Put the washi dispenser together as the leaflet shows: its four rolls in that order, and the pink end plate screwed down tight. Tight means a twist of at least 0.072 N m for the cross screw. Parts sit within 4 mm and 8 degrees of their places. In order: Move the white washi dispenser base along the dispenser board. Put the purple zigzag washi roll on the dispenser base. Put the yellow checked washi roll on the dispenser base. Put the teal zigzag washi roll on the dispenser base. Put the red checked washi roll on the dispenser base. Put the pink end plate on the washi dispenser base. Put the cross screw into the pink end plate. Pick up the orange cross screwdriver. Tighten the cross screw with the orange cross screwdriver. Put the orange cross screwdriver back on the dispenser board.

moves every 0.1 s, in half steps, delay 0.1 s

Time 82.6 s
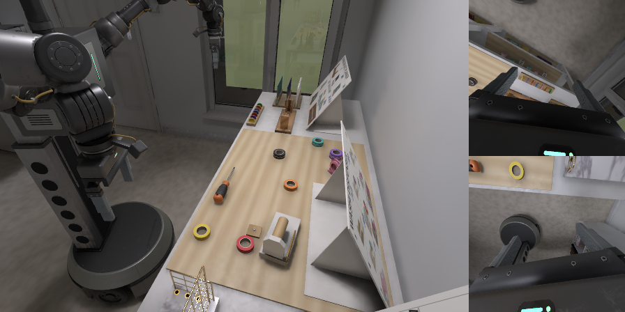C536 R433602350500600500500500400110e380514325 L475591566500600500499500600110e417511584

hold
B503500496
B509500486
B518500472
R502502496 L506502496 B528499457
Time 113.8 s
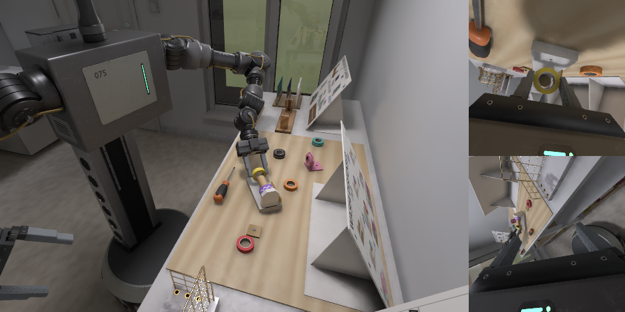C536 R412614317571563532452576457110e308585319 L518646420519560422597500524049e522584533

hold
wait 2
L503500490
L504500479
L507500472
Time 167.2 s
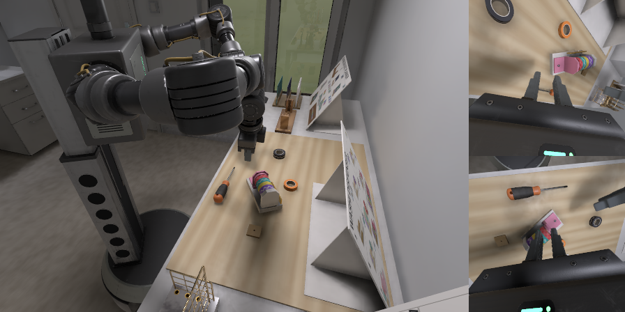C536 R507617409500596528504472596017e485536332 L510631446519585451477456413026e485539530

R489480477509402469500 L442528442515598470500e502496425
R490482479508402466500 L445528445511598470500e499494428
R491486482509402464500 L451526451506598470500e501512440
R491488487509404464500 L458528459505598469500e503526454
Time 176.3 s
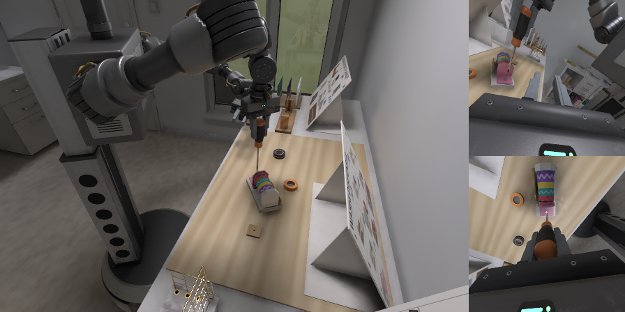C536 R517607423500600500410500457029e498519368 L500614460471503404407475527026e469587569

hold
hold
R499516502501500498500
R501534503
R502540501
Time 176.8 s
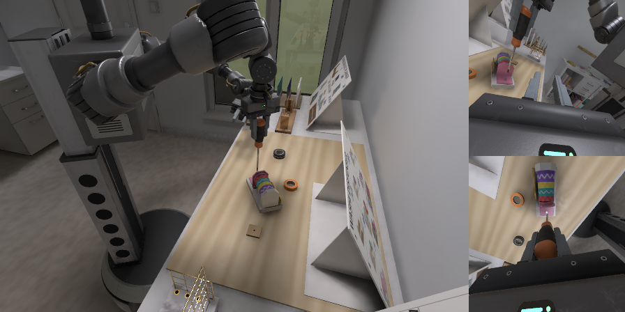C536 R517608423500600500410500457029e498519368 L500614460471503404407475527026e469587569

R500532500
R500524500
R498518499
R500510500
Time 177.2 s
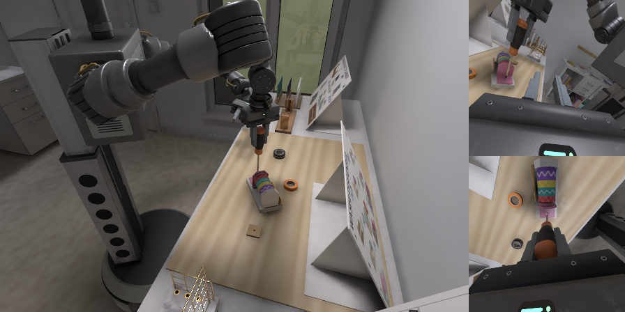C536 R517616423500600500410500457029e501524368 L500614460471503404407475527026e469587569

hold
hold
R500506500501550498500
R500508500500600500500e504510497
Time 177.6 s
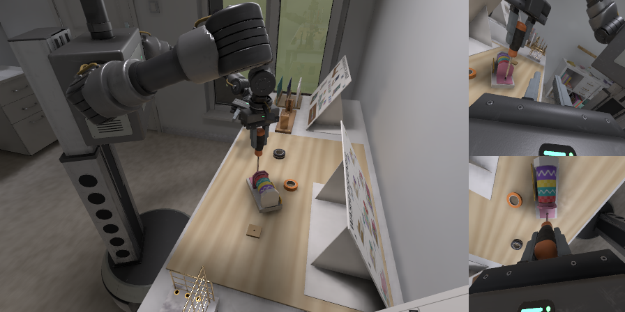C536 R517616423500600500410500457029e501525368 L500614460472503404407475527026e469587569

R501508498500630500500e505514498 L500500500
R501508498500630500500e505514498
R500508500500632500500e501502503
R500508500500634500500e499494506
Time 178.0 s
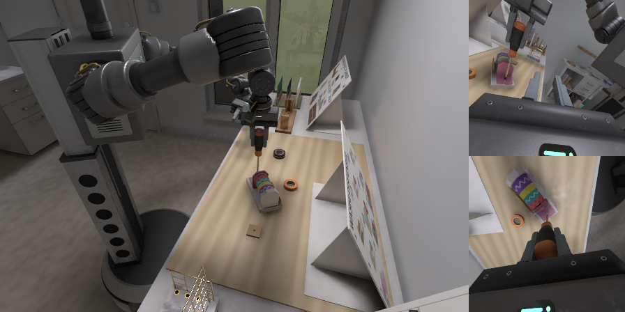C536 R517616423501600500408501540029e502526368 L500614460471503404407475527026e469587569

R500508500500632500500e501502503
R500508500500634500500e505512498
R501508498500632500500e503508499
R501508498501632498500e499496502
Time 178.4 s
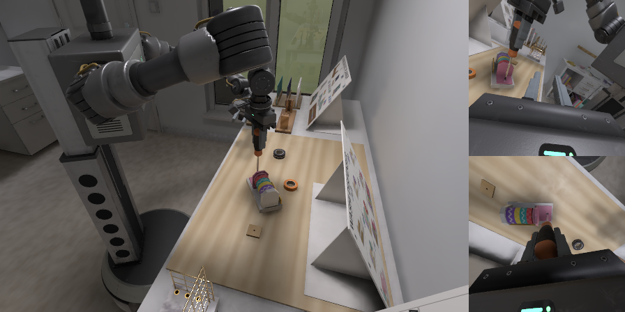C536 R517616423500600499474501596029e502526369 L500614460472503404407475527026e469587570

R500508500501634498500e500500500
R500508500500634500500e503508499
R502508501500634500500e506518496
R503508499500632500500e501502498
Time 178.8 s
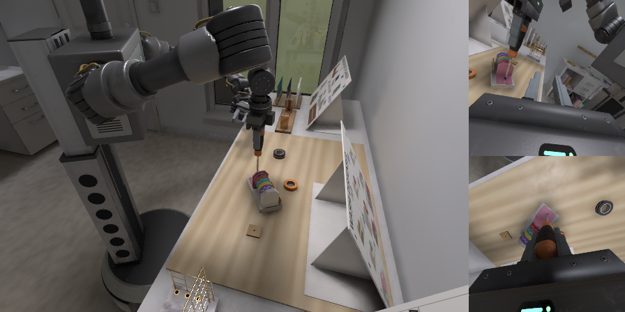C536 R517616423500600499549501587029e502526369 L500614460471503404407475527026e469587570

R501508498500632500500e499496502
R500508500501632498500e499502497
R500508500501634498500e503514495
R500508500500632500500e503512495
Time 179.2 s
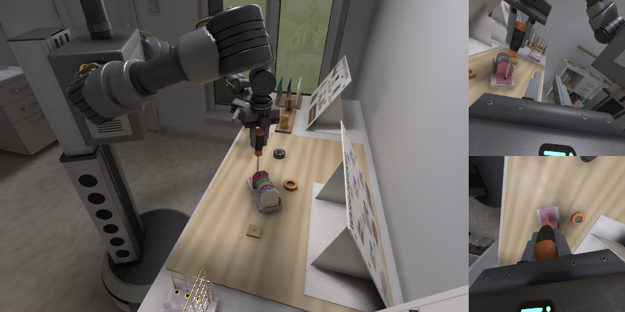C536 R517616423499600499600501506029e502526368 L500614460471503404407475527026e469587570

R503508499500632500500e500498500
R501508498500634500500e500500500
R501508498500634500500e502508496
R500508500500624500500e504516493
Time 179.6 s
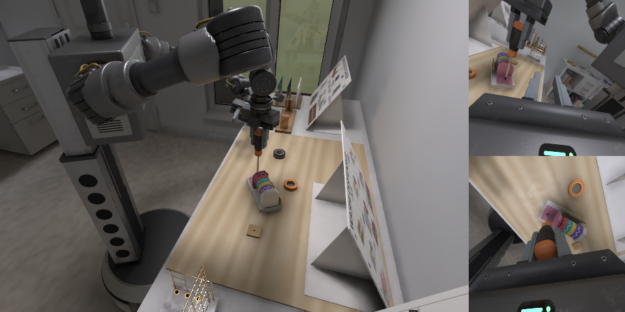C536 R517616423499600500575501434029e501526368 L500614460472503404407475527026e469587570

R501508498500584500500e504512497
hold
hold
hold
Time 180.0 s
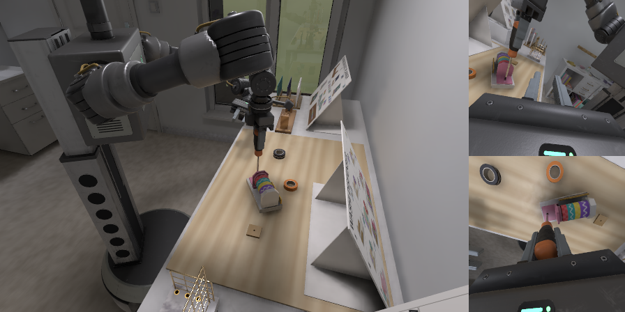C536 R517616423499600501526501403029e502527367 L500614460472503404407475527026e469587570

hold
R501504498
R501498498
R500494500
R500490500500494500500
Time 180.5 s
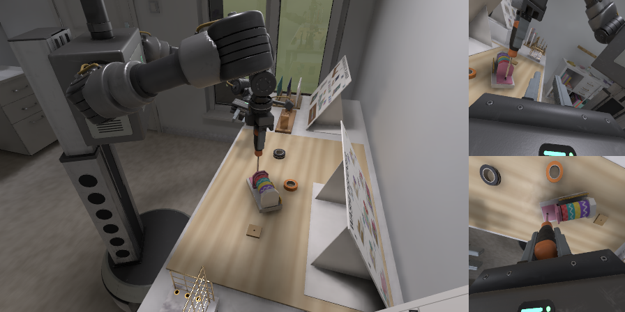C536 R517616423499600501526501403029e502527367 L500614460471503404407475527026e469587569

R500490500499454497500
R500494500500410500500
R500498500500384500500e496486507
R500500500500380500500
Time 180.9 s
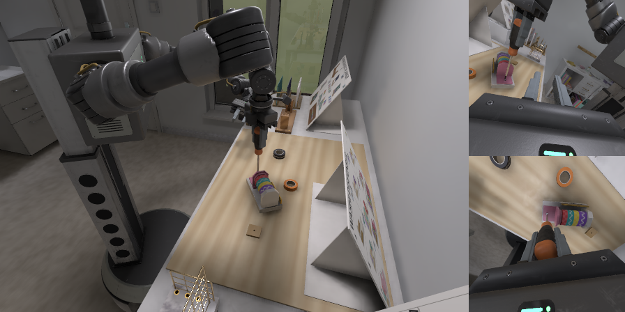C536 R517615423499600500568501427029e501525368 L500614460471503404407475527026e469587570

R498500499500378500500
R498500499500378500500e495484509
R500498500500378500500
R500498500500378500500
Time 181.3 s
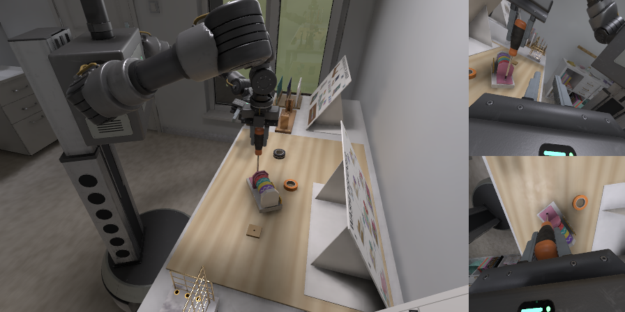C536 R517615423499600500600501501029e500522369 L500614460471503404407475527026e469587570

R500500500500378500500e496486507
R500500500500378500500
R500498500501378498500
R500498500501376498500e493484505
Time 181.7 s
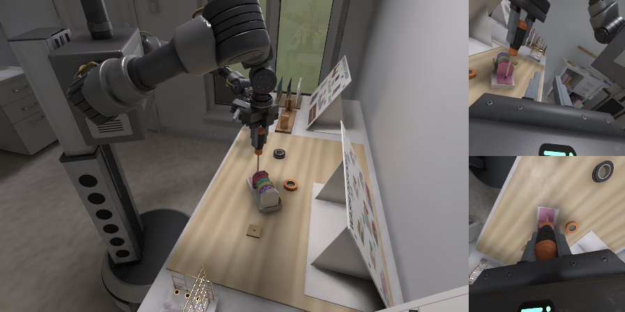C536 R517615423499600499567501575029e500520370 L500614460471503404407475527026e469587569

R500500500500376500500
R500500500500376500500
R500500500500376500500e495486506
R500500500500386500500
